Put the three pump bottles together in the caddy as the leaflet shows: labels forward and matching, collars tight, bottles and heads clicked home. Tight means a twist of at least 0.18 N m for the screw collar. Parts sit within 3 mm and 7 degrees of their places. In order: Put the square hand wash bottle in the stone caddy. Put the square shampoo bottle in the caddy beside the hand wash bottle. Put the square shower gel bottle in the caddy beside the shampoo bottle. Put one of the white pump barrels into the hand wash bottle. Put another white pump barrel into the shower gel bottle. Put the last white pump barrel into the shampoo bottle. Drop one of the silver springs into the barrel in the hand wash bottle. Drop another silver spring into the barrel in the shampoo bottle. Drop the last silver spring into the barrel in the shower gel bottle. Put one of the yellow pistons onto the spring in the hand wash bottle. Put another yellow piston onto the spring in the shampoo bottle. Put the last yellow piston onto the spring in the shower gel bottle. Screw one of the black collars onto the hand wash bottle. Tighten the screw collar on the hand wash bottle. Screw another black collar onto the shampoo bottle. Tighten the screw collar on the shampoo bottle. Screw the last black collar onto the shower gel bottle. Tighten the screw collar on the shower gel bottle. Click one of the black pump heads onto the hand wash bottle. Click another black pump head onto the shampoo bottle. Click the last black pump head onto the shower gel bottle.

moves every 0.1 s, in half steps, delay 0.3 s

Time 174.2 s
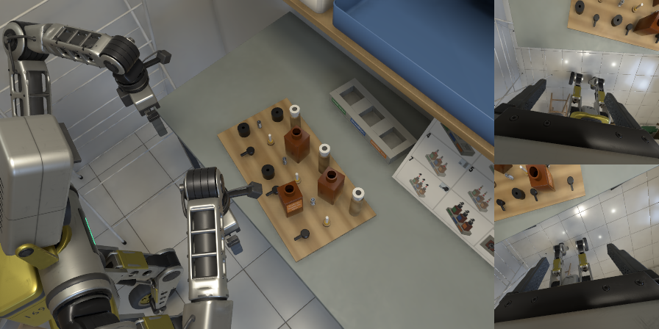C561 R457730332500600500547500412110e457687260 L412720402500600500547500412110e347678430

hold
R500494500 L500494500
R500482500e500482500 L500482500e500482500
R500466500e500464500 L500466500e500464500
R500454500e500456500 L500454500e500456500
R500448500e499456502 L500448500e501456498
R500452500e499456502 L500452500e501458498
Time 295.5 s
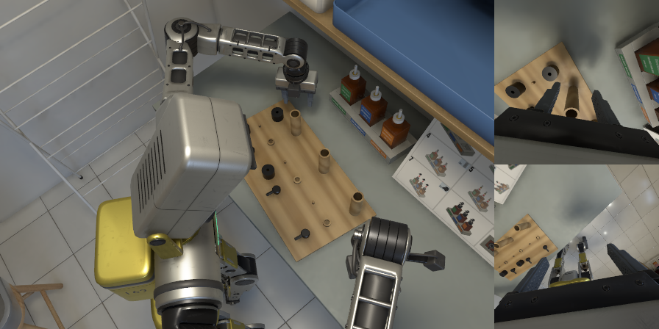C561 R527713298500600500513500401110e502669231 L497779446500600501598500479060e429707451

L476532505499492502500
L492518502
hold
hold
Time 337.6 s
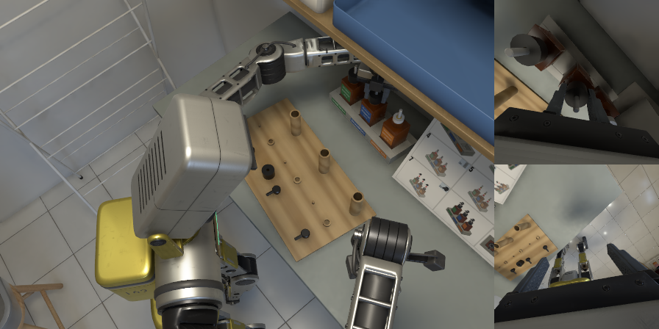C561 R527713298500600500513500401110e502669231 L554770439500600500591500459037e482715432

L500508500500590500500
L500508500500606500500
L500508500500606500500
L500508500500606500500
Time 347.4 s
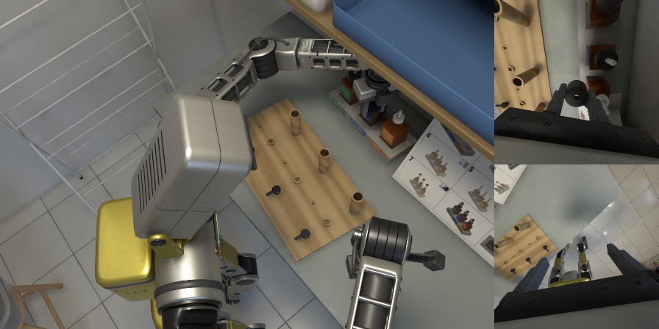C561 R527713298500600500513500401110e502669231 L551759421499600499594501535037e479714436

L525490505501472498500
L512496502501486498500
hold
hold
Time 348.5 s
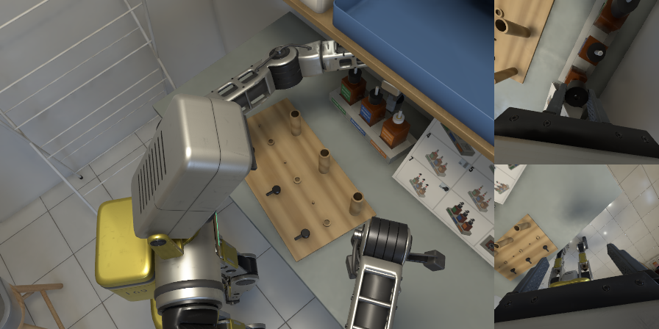C561 R527713298500600500513500401110e502669231 L563753422500600500568500573037e492709423

L514530487
L505538496e502512497
L503538499e497512501
L500534500e496512503
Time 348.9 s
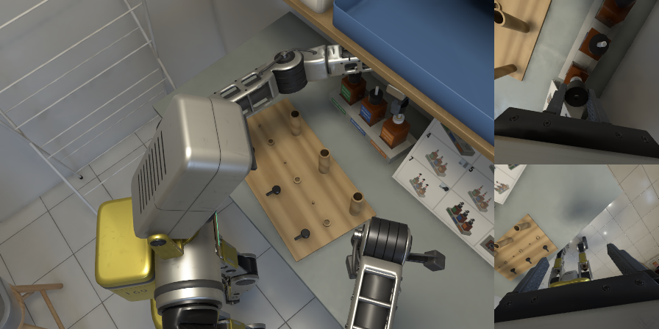C561 R527713298500600500513500401110e502669231 L566755419499600500569500573037e495710419

L500524500
L500512500
hold
hold
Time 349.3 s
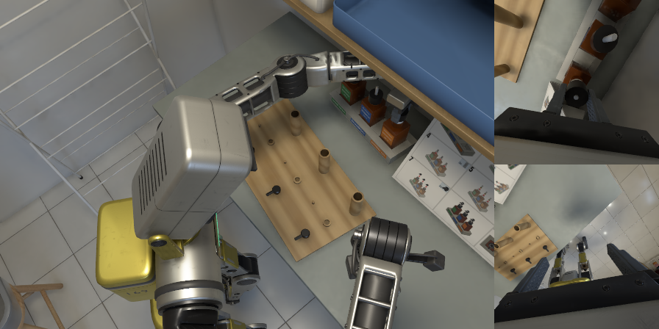C561 R527713298500600500513500401110e502670231 L567763419499600500569500573037e495712418

hold
L500506500
L500514500
L498520499
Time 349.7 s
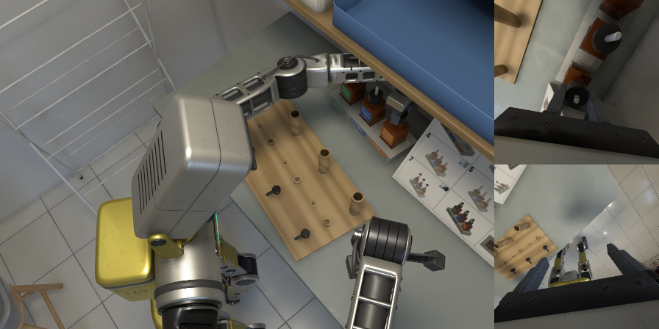C561 R527713298500600500513500401110e502669231 L567765419500600500569500573037e495713418

L498520499500508500500
L498522499500548500500
L497522501500594500500
L498520503500616500500
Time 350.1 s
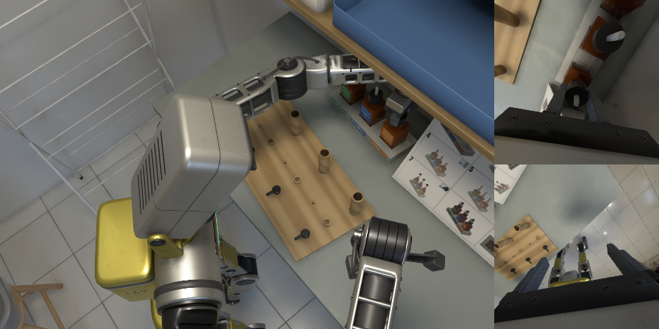C561 R527713298500600500513500401110e502669231 L567767419500600500569500572037e495714418

L500508500500618500500
L502508501500618500500e500494500
L502508501500620500500
L501508503500620500500
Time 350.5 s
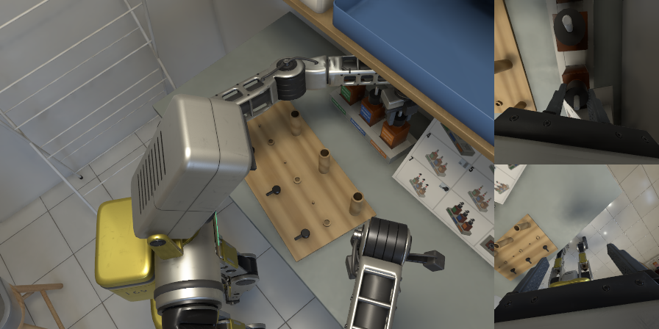C561 R527713298500600500513500401110e502669231 L567768418500600500599500512037e495715419

L502508501500620500500
L502508501500618500500
L502508501500618500500
L502508501500620500500
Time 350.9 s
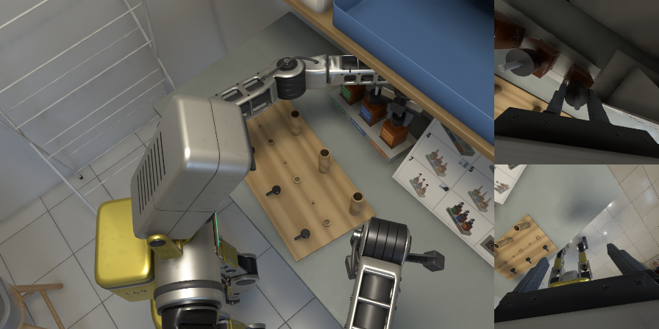C561 R527713298500600500513500401110e502669231 L567768418500600500572500430037e495714419

L502508501500620500500e497498501
L502508501500620500500e500496500
L502508501500620500500e500498500
L502508501500618500500e497500501
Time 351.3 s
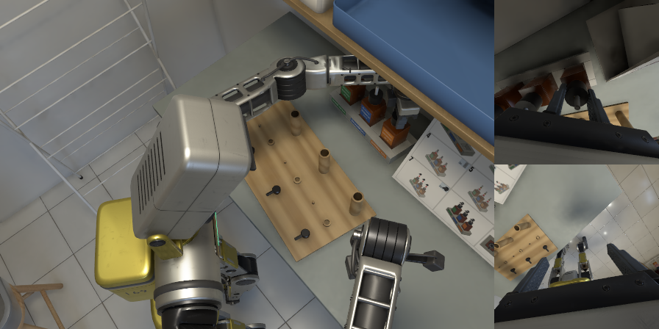C561 R527713298500600500513500401110e502669231 L567769419500600500491500400037e495714419

L503508499500618500500e498500499
L501508498500620500500e499500502
L501508498500620500500e499498502
L501508498500620500500
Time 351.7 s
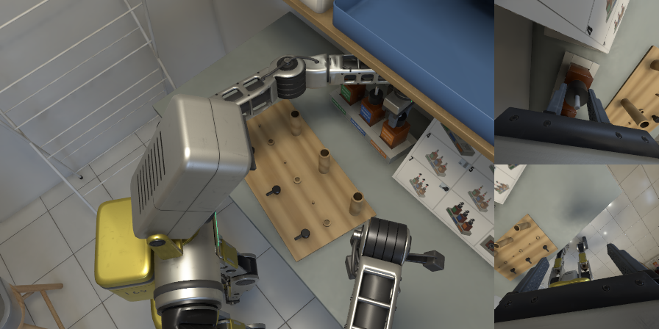C561 R527713298500600500513500401110e502669231 L567769419500600500417500444037e495713419

L500508500500620500500
L500508500500620500500
L500508500500620500500
L500508500500618500500
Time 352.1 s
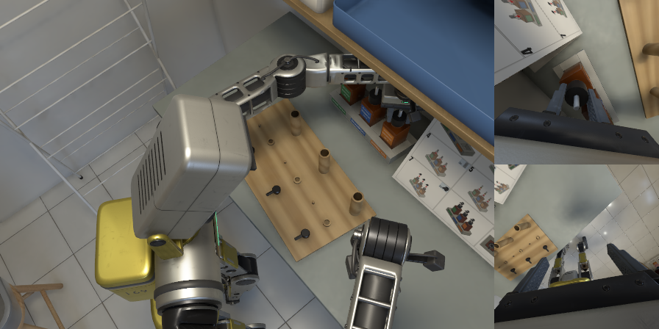C561 R527713298500600500513500401110e502669231 L567769419500600500405500530037e495713419

L500508500500610500510
L500508500500570500500
L500508500500526500500
hold
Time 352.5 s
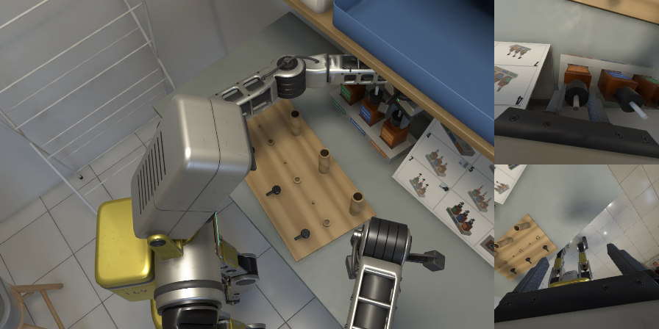C561 R527713298500600500513500401110e502669231 L567769419500600500463500593037e495713419

L500498500500492500500e500492500
L500494500500450500500e499488502
L500492500500406500500
L500494500500386500500
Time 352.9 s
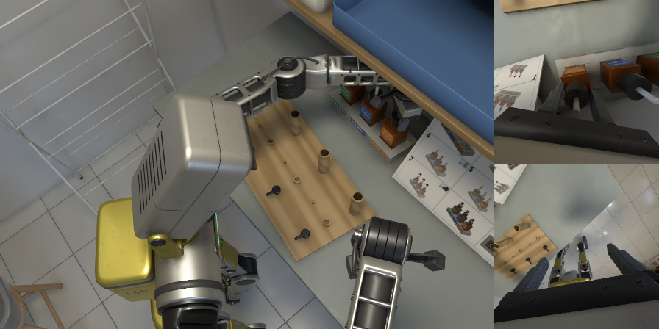C561 R527713298500600500513500401110e502669231 L567770419500600500483500599047e495714419

L500498500500382500500
L500502500500382500500
L500500500500382500500
L500500500500382500500e500498500
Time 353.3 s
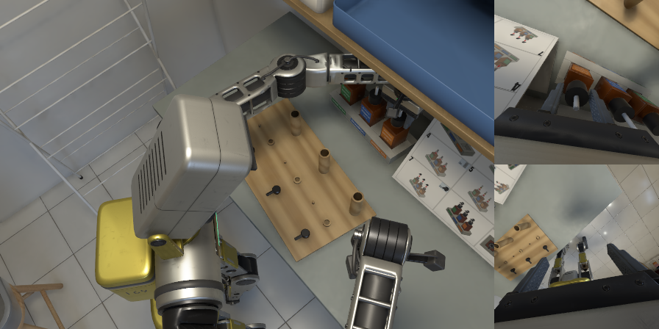C561 R527713298500600500513500401110e502669231 L567769419500600500424500565047e495713419

L500500500500382500500
L500500500500382500500
L500502500500382500500
L501500498500382500500e498500499
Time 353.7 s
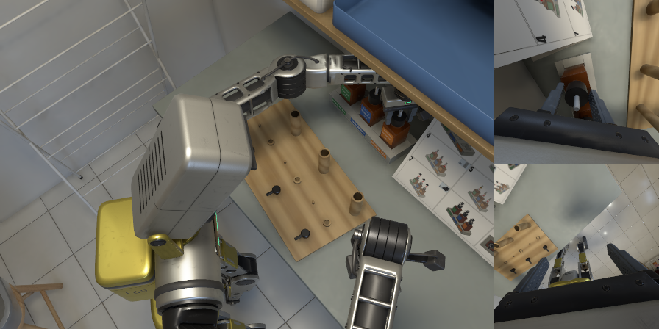C561 R527713298500600500513500401110e502669231 L567769419500600500402500481047e495713419

L500500500500382500500
L500500500500382500500
L500502500500382500500
L500500500500382500500e499494502
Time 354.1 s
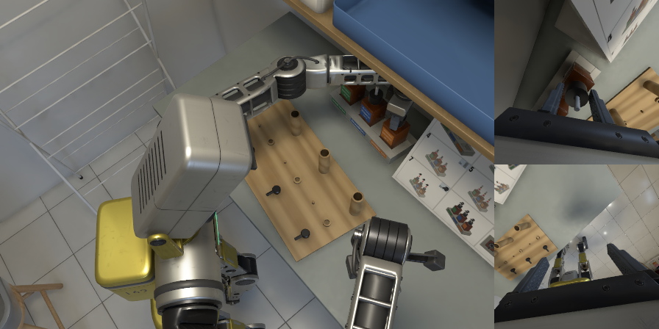C561 R527713298500600500513500401110e502669231 L567769419500600500453500412047e495714419

L500500500500382500500
L500498500500382500500
L500500500500382500500
L500500500500382500500
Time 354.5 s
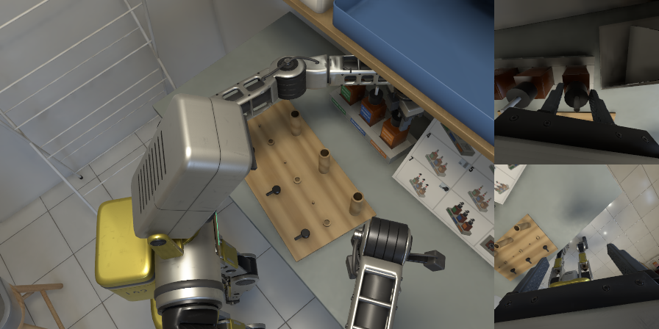C561 R527713298500600500513500401110e502669231 L567769419500600501539501408047e495714419

L500500500500390500475
L500500500500430500500
hold
hold
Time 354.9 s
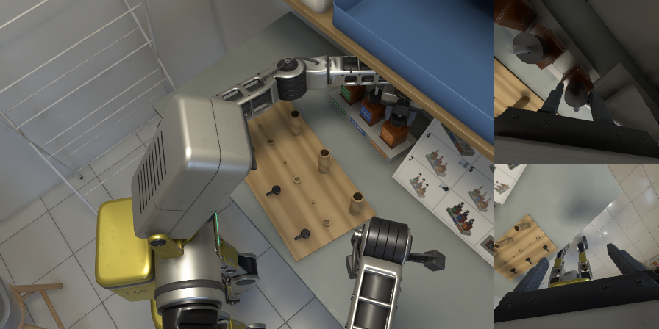C561 R527713298500600500513500401110e502669231 L567769419500600500596500472047e495715419

hold
hold
L500504500500550500500
L500508500498598499500e498496503
L500508500500616500500
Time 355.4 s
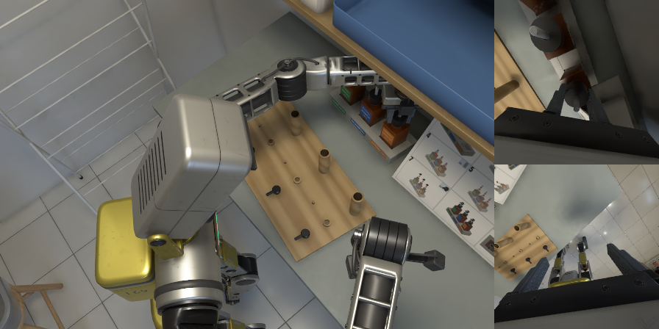C561 R527713298500600500513500401110e502669231 L567769419500600500600500492037e495715418

L500508500500618500500
L500508500500620500500
L500508500500620500500
L500508500500620500500
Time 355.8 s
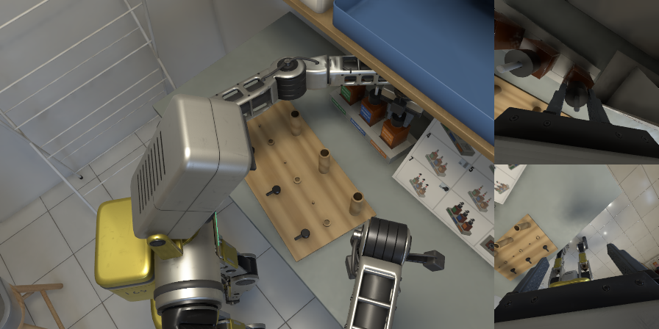C561 R527713298500600500513500401110e502669231 L567769419500600501572500430037e495714419

L500508500500618500500e498494503
L499508502500618500500
L499508502500620500500
L499508502500620500500
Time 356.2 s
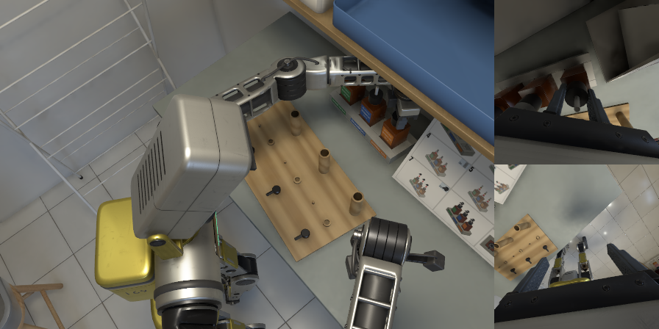C561 R527713298500600500513500401110e502669231 L567769419500600500490500400037e495715419

L499508502500618500500
L499508502500618500500
L499508502500620500500
L499508502500620500500e502498501
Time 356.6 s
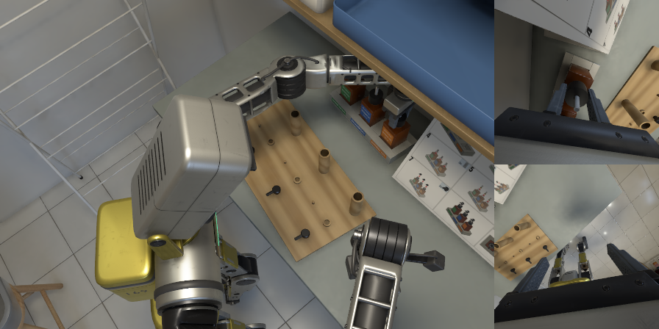C561 R527713298500600500513500401110e502669231 L567769418501600500416501445037e495714419

L499508502500618500500e502496501
L499508502500618500500e502498501
L499508502500620500500
L499508502500620500500
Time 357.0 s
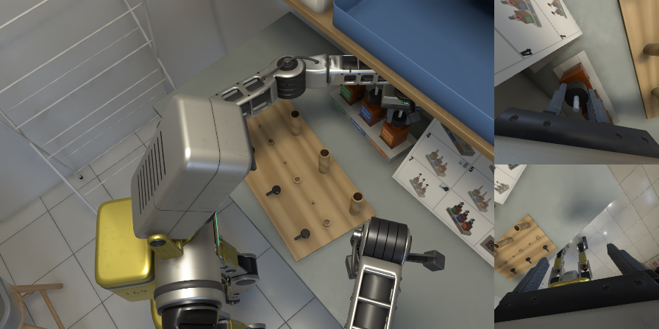C561 R527713298500600500513500401110e502669231 L567769418500600500405500531037e495714419

L499508502500610500511
L500508500500568500500
L502504501500524500500
hold
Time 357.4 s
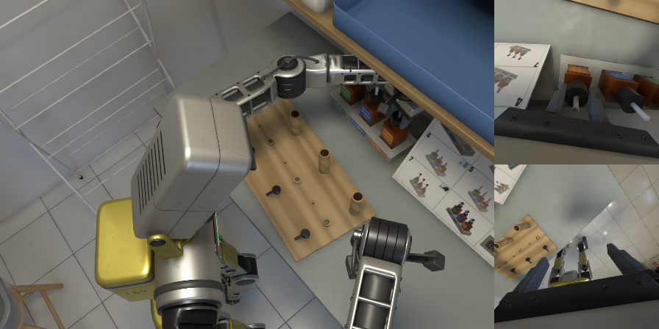C561 R527713298500600500513500401110e502669231 L567769418500600500464500593039e495713419

L500498500500492500500
L500496500500450500500
L500494500500406500500e499494502
L500496500500386500500
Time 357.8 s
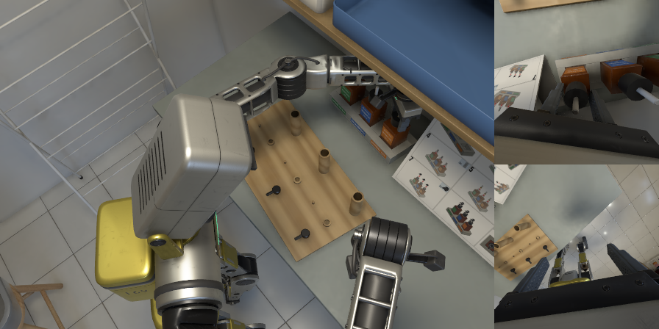C561 R527713298500600500513500401110e502669231 L567770419500600500482500598048e495714419

L500498500500382500500
L500502500502382501500
L500500500502382501500e500496500
L500500500500382500500
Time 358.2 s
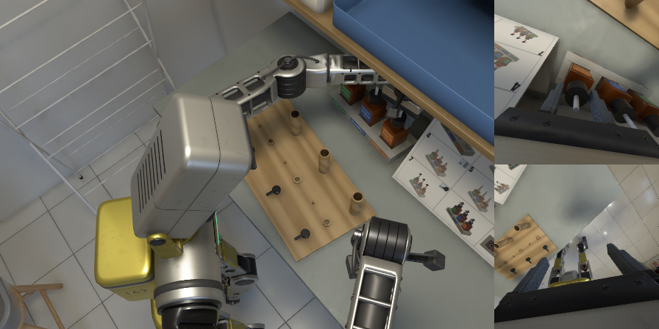C561 R527713298500600500513500401110e502669231 L567769419500600500424500565048e495713419

L499498502500382500500
L500500500500382500500
L500500500500382500500
L500500500500382500500
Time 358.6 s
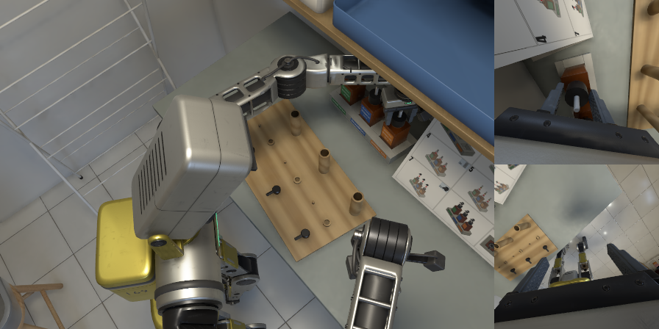C561 R527713298500600500513500401110e502670231 L567769419500600500402500481048e495713419

L500500500500382500500e497496501
L500502500500382500500
L500500500500382500500
L498502499500382500500
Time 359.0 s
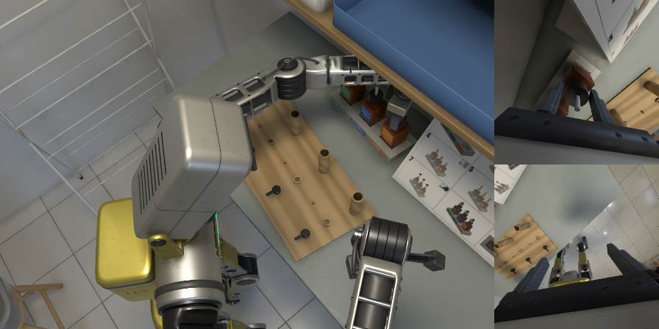C561 R527713298500600500513500401110e502670231 L567769419500600500453500412048e495714419

L500500500500382500500
L500500500500382500500e500498500
L500500500500390500475
L500498500500432500500
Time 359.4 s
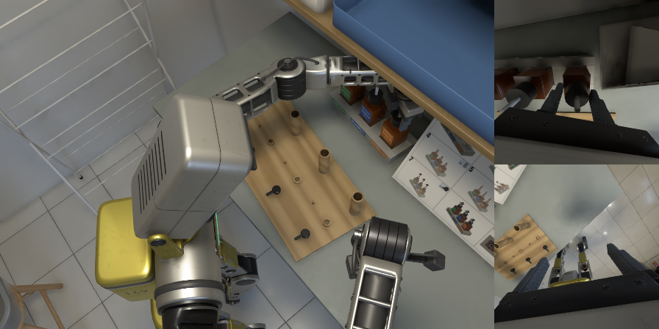C561 R527713298500600500513500401110e502669231 L567770419500600500539500408048e495715419

L500500500500476500500
hold
hold
hold
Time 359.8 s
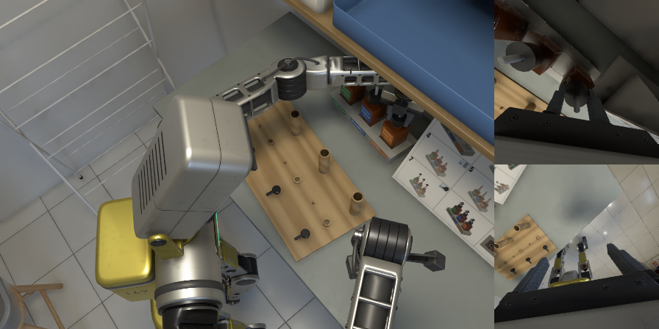C561 R527713298500600500513500401110e502669231 L567770419500600500586500450037e495715419

L500504500500546500500
L500506500500594500500
L500508500500612500500
L500508500500612500500
L500508500500612500500e499498502
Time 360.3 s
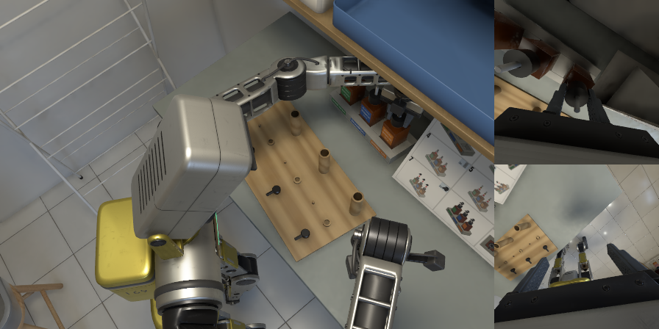C561 R527713298500600500513500401110e502669231 L567770419500600500572500431037e495715419

L500508500500614500500e498494503
L500508500500614500500
L500508500499614502500
L500508500499612502500
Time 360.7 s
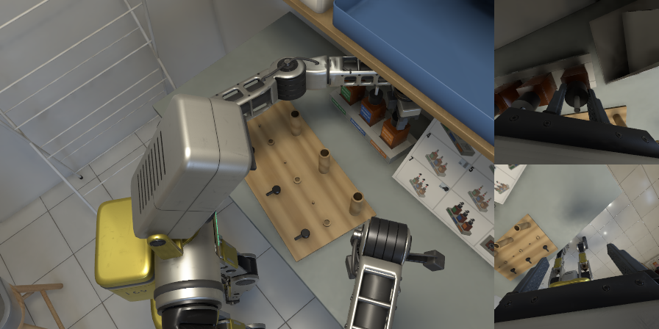C561 R527713298500600500513500401110e502669231 L567770419500600501497501400037e495714419

L500508500500612500500
L500508500500614500500
L500508500499614502500e498494499
L500508500500612500500
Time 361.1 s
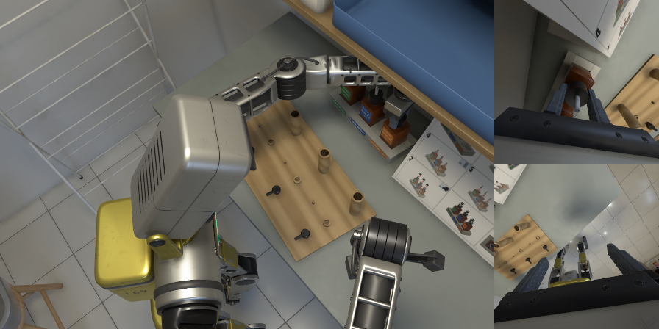C561 R527713298500600500513500401110e502669231 L567770419500600500423501436037e495714419

L500508500500610500500
L500508500500594500500
L500508500500576500500
L500506500500562500500
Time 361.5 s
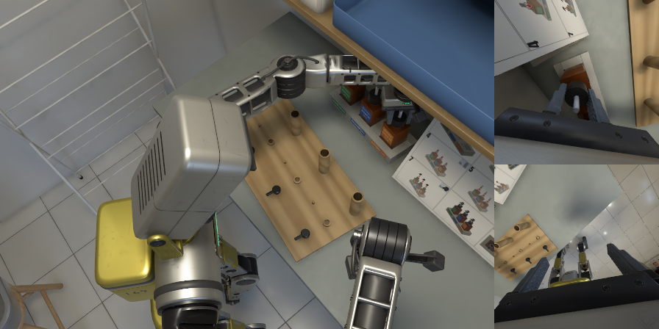C561 R527713298500600500513500401110e502669231 L567770419501600500401501515037e495713419

L500506500500550500500
L500506500500544500500
L500506500500540500500
L500506500500524500500
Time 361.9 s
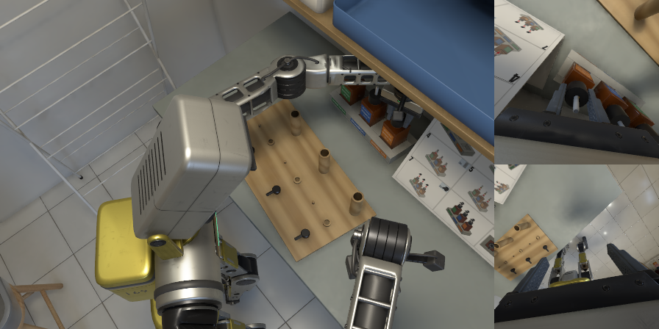C561 R527713298500600500513500401110e502669231 L567770419500600500423500564037e495714419

hold
hold
L500506500500516500500
L500506500500532500500
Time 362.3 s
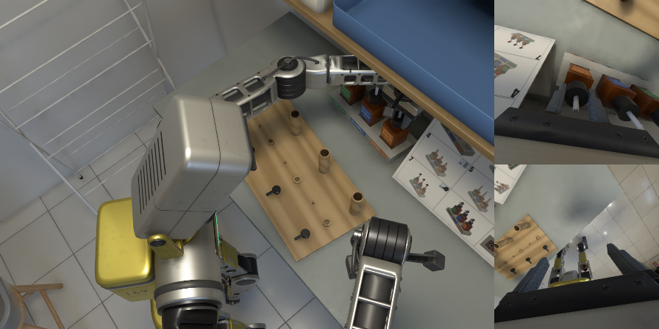C561 R527713298500600500513500401110e502669231 L567770419500600500439500579037e495714419

L500506500500534500500
L500506500500528500500
L500506500500518500500
hold
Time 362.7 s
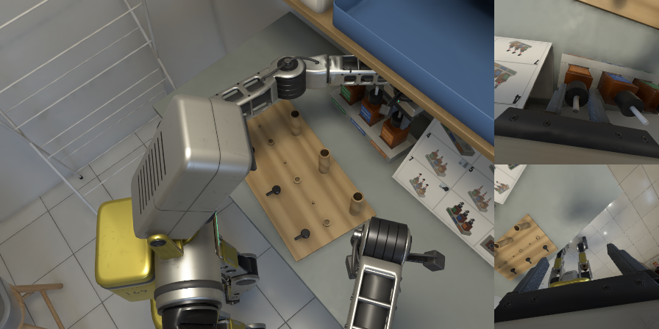C561 R527713298500600500513500401110e502669231 L567770419500600500451500587037e495714419

hold
L500500500500500500500
hold
hold
hold
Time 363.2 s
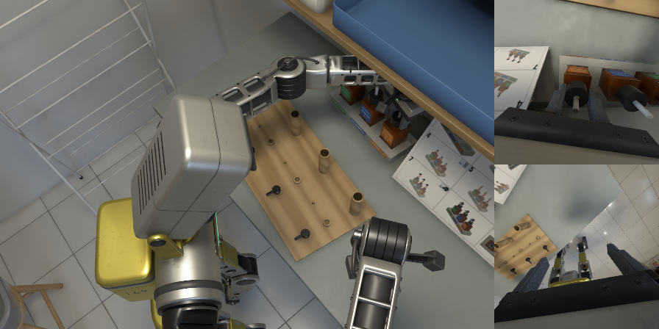C561 R527713298500600500513500401110e502669231 L567770419500600500459500591037e495714419

L500500500500500500513
hold
hold
hold
hold
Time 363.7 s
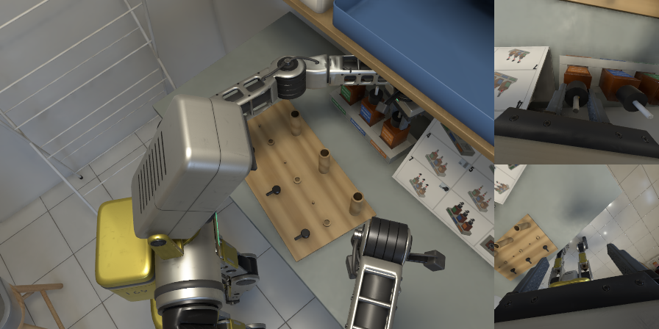C561 R527713298500600500513500401110e502669231 L567770419500600500459500591037e495714419

hold
L500486500500502500500
L497470501
L491466500500502500500
L481474496
L458484493499500502500
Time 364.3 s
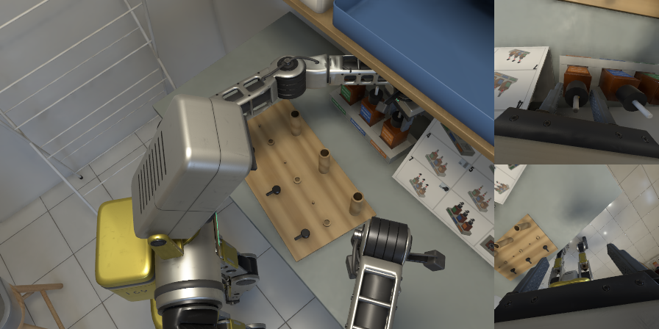C561 R527713298500600500513500401110e502669231 L567769418500600500460500592050e495713419

L431492491499498502500
L406500491499496502500
L390502488499494502497e416500572
L378508489498492503500
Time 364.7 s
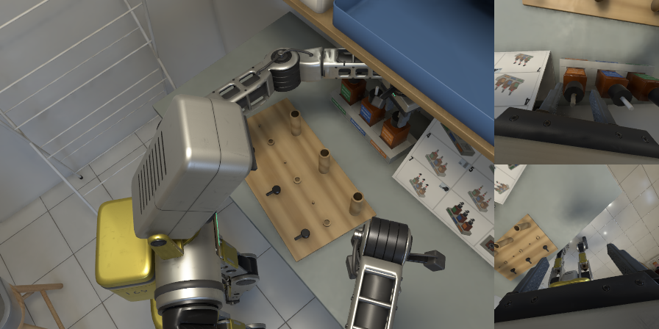C561 R527713298500600500513500401110e502669231 L562763418500600500461500592050e490712425

L372514490497490505500
L370526494497490505500
L370536498496490507497
L373548502494490510500
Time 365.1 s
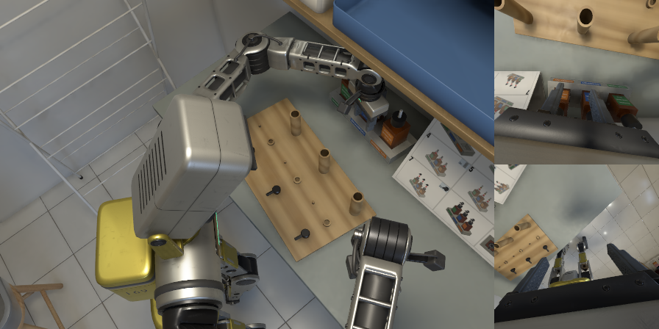C561 R527713298500600500513500401110e502669231 L539764415500600500457500590047e472713440

L378558505493492512500
L380562508494494510500
L380562508
L381554507501502498500
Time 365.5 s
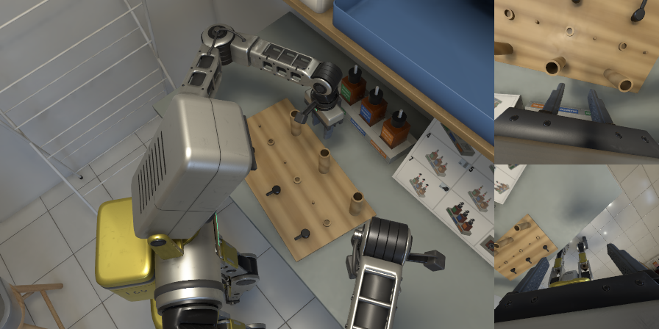C561 R527713298500600500513500401110e502669231 L511771415495600497450500587044e449713449

L382546505504504493500
L392536504505504491500e405456485
L408526501505504491500
L433518501505504491500
